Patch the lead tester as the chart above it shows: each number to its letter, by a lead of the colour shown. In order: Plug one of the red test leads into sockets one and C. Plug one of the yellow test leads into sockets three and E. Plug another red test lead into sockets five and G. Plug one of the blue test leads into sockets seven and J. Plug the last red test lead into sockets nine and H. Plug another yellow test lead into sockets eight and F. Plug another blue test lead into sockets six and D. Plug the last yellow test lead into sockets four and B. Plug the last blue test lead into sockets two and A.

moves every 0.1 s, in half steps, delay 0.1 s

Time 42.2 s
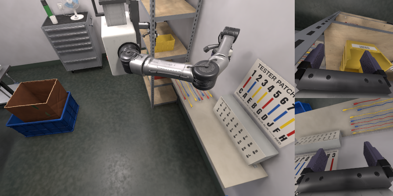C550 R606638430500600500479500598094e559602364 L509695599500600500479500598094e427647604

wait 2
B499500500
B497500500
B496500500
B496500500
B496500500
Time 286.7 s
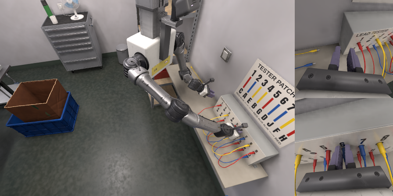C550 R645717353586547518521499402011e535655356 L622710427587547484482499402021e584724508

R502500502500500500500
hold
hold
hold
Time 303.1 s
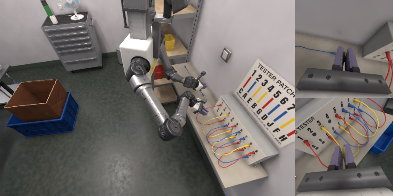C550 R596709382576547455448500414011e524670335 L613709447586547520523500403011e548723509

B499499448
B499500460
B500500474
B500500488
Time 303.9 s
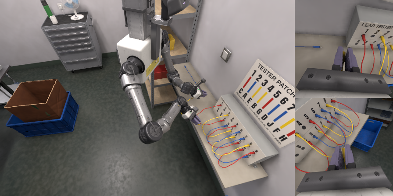C550 R580710366568547443436500423011e499670330 L607709428588547506507500400011e554723498

hold
hold
R509494487500496500500 L510500485
R519488474500490500500 L524502463500498500500
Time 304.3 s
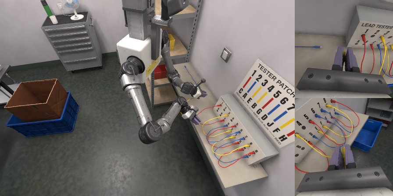C550 R580709366568547443436500423011e499670330 L608709428588547506507500400011e554723498

R537480457500478500500 L539504437500494500500
R553476450500466500500 L551504420500490500500
R568476458500456500500 L556504413500488500500
R579482471502450500500 L556508413500488500500
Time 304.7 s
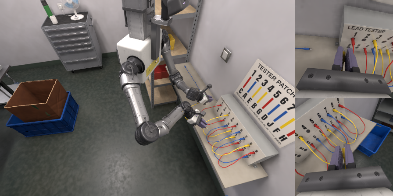C550 R590705357577547457452499412011e495663326 L617710414587547512513500401011e558718485

R589494488502448500500 L555522421500490500500
R595504501500446500500 L549540432500494500500
R596510513500448500500 L535566458498496500500
R592514516502450500500 L520586484
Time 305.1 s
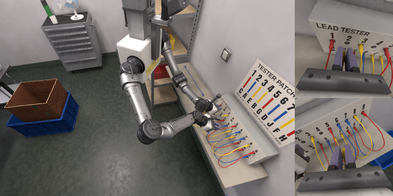C550 R610705354588547490489499401011e498657325 L628717398587547518521500402011e562706467

R586518512502458500500 L510586499
R577516505500466500500 L508574503500502500500
R556510500500478500500 L506550503
R536504496500488500500 L504530502
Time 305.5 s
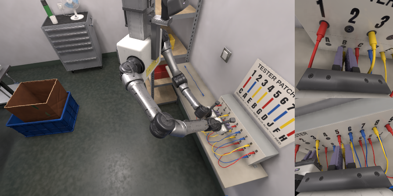C550 R627708356587547516518500402011e514652331 L631734397587547518521500402011e561704464

R514504498500494500500 L500516500
hold
hold
hold
hold
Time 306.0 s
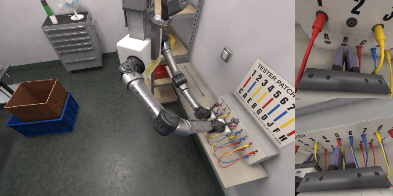C550 R630708356586547519521500402011e519650334 L631736397586547518520500402011e561704464

hold
R500502500
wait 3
L506500501
L512498503
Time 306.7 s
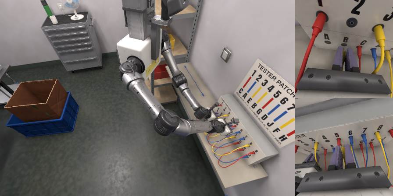C550 R630709356586547519521500402011e519650334 L631736397586547518520500402011e561704464

L514498502
L512498503
L512500503
L512500503
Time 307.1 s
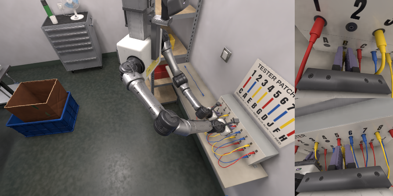C550 R630709356586547519521500402011e519650334 L634736398586547518520500402011e562704464

L514498502
L517498504
hold
hold
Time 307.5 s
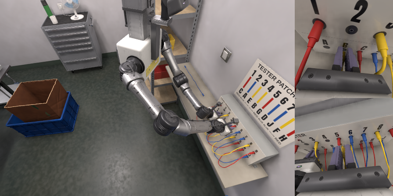C550 R630709356586547519521500402011e519650334 L635736398586547518520500402011e563703464

L502498500500500500500
hold
hold
hold
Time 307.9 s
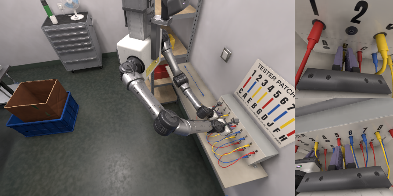C550 R630709356586547519521500402011e519650334 L635736398586548518520500402011e563703464

L502500500
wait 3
L500500500500500500510
L500500500500500500507
R500500502
hold
hold
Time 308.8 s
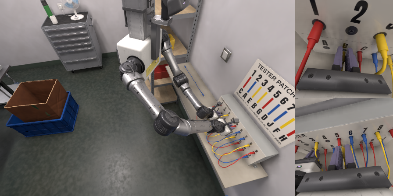C550 R630709356586547519521500402011e519650334 L635736398586547518520500402016e563703464

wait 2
L496500500
L490498499500498500482
L488500497
hold
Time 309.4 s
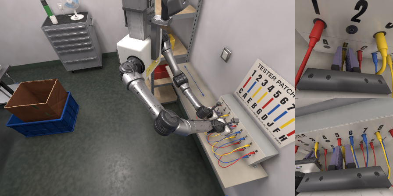C550 R630709356586547519521500402011e519650334 L634736398586547518521500402012e563703464

hold
L496500498
hold
hold
L504498502
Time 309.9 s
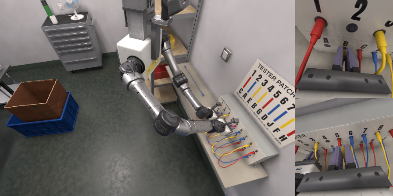C550 R630709356586547519521500402011e519650334 L633736398586547519521500402011e562703464

L515498504
L523496507
L527494509
L523494509
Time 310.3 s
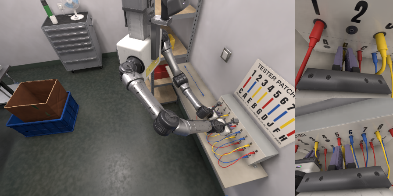C550 R630709356586547519521500402011e518650334 L635736398586548518521500402011e563703464

L519494508
L513496507
L506498503
hold
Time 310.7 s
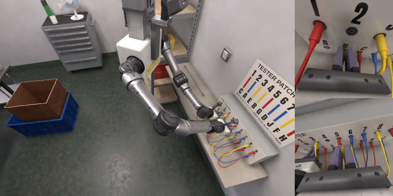C550 R630709356586547519521500402011e518650334 L635736398586548518520500402011e564703464

hold
hold
L502500502500500500500
hold
hold
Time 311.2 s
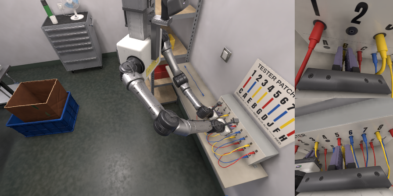C550 R630709356586547519521500402011e519650334 L635736398586548518521500402011e563703464

hold
L502500502500500500510
L502500502500500500507
hold
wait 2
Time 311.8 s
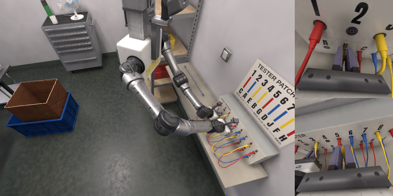C550 R630709356586547519521500402011e519650334 L635736398586548518520500402013e563703464

hold
L498500498
L490502497502498498500
L485502496502498498482
hold
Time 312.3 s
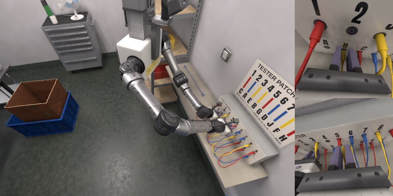C550 R630709356586547519521500402011e519650334 L634736398586547519521500402018e563703464

hold
hold
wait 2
L504500502
L510498503
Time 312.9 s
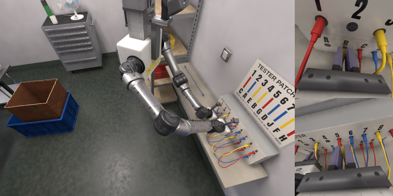C550 R630709356586547519521500402011e519650334 L633736398586547519521500402011e562703464

L519496506
L527494509
L527494509
L523496509
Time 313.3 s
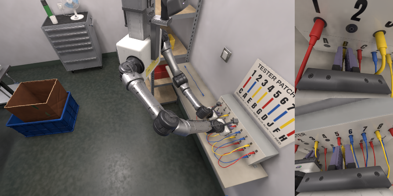C550 R629709356586547519521500402011e518650334 L634736398585549518521500402011e563703464

L513498507
R504498502 L504500504
L504500504
hold
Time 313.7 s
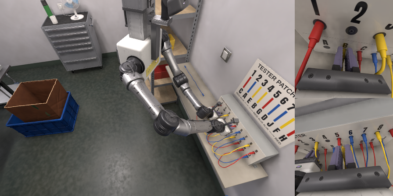C550 R630709356586547519521500402011e519650334 L635736398586548518521500402011e563703464

hold
L504500504500498500510
hold
hold
L504500504502500498500
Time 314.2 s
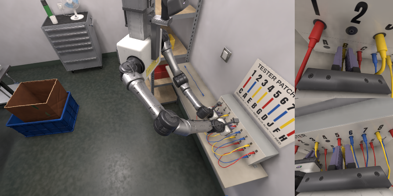C550 R630709356586547519521500402011e519650334 L635736398586548519521500402017e563703464

L500498502
L490490499500500500500
L479476496
L469450493
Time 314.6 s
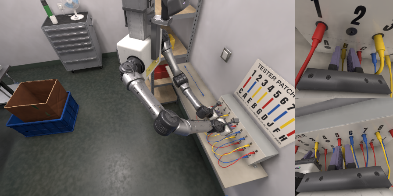C550 R630709356586547519521500402011e519650334 L634734398586547519521500402021e563703464

L465426492
L470410497
L479406510500502500500
L487428546500504500500
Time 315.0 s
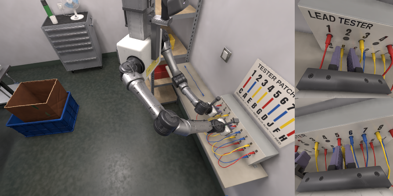C550 R630709356586547519521500402011e519650334 L627717397586547518521500402021e561705466

R500500504 L493458579502506500500
R498504518 L496484601502508500500
R500506534 L498496607500508500500
R500508556500498500500 L498500607500508500500
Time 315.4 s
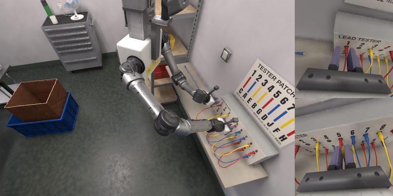C550 R630709359586547519521500402011e519651334 L625709414587547513515500401021e563713479

R503514576 L498502607500508498500
R514526569500498500500 L498502609502508498500
R522536548 L498502605502506500500
R523530524 L499500581500504500500
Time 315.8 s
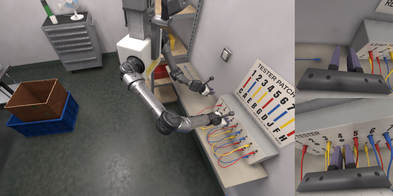C550 R632713373586547520523500403011e522656338 L624709438588547508509500400021e562720503

R515520508 L498500553500504500500
R508510499 L499500526
hold
hold
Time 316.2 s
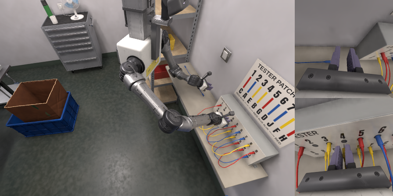C550 R635718375586547520523500403011e525661342 L624709448588547506506500400021e561722516

hold
hold
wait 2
R500498498
hold
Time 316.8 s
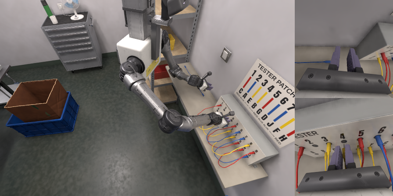C550 R635717374586547520523500403011e525661342 L624709448588547506507500400021e561722516

hold
hold
R506502503
R515502504498502500500
R517502504
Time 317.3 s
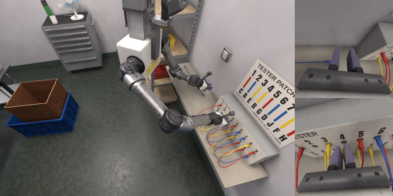C550 R636717375586547520523500403011e526660342 L624709448588547506507500400021e561722516

R517500504
R517498504
R521496508
R527494509
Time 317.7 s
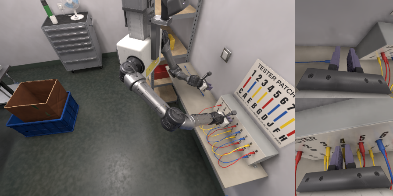C550 R639718375586548519522499402011e529660344 L624709447588547506507500400021e561722516

R527490511
hold
hold
R509494507
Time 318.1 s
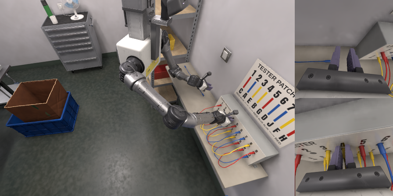C550 R641717376585549518522499402011e532658347 L623709447588547506507500400021e561722516

R504496504
hold
R504496504
hold
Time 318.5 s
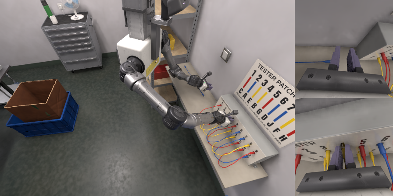C550 R641717376586548519522499402011e531659346 L624709448588547506507500400021e561722516

hold
R502500500500500500500
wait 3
R500500500
hold
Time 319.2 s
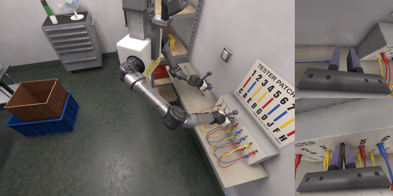C550 R641717376586548519522499402011e531659346 L624709448588547506507500400021e561722516

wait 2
R500500500500500500510
hold
L500500502
hold
L500500500
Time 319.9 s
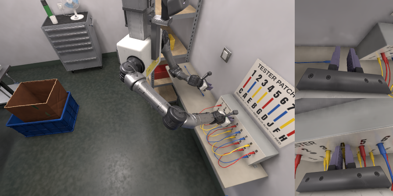C550 R641717376586548519522499402014e531659346 L624709448588547506507500400021e561722516

hold
R498496500 L500500500
R488486499502498498500 L496500504
R473478497502500498500 L493500509
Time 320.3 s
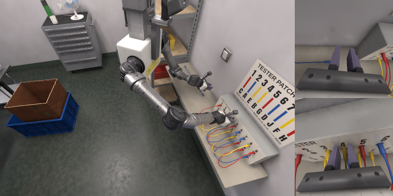C550 R640717376586548519522499402021e531659346 L624709448588547506507500400021e561722516

R447472494500506502500 L489500513
R425472493499514506500 L486500520
R407492495499528510500 L484500522
R399512500500542514500 L484502522
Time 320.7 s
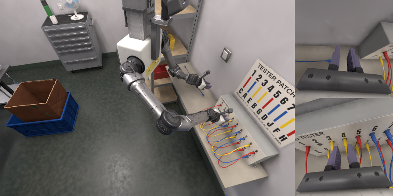C550 R627711374586550512514499401021e522655338 L621709451588547506507500400021e560722519

R391520500500554514500 L485500524
R389514495501560508500 L485500524
R386502491500562500500 L484500522
R384492493497560494500 L484500522500498500500
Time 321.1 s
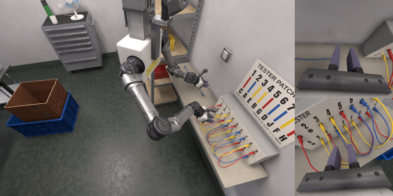C550 R603714373580556478474500403021e510661332 L618709456588547506507500400021e558723524

R385484499495556489500 L486502522
R392482506492548487500 L488502517
R417486510493534491500 L491500513
R445492510495520494500 L495500509
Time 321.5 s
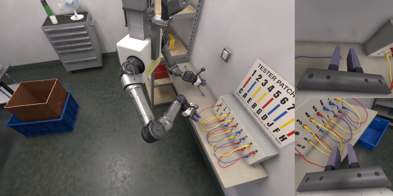C550 R579710374570549448440500420021e503669331 L615710461588547506507500400021e555723528

R474496505
hold
R500502500
hold
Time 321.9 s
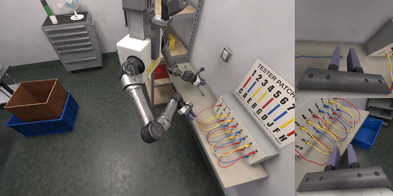C550 R574709375568547443436500423021e502672332 L615709461588547507507500400021e555723529

hold
hold
Le483506492
Le461516480
Le448520472
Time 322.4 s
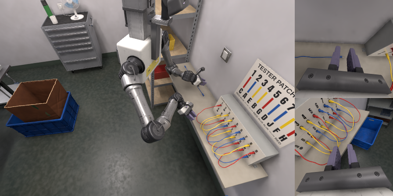C550 R575709375568547443436500423021e502672332 L615709461588547506507500400021e554724529

Le446520470
hold
hold
hold
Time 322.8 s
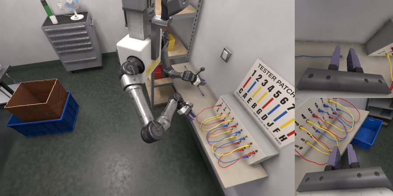C550 R574709375568547443436500423021e502672332 L614710461588547507507500400021e544727523

hold
hold
R500500498 B500499501
B499499508
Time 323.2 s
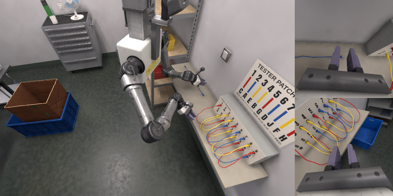C550 R574709375568547443436500423021e502672332 L615709461588547507507500400021e544727523

B497498519
L498500502 B495496531
B493494542
B491493552
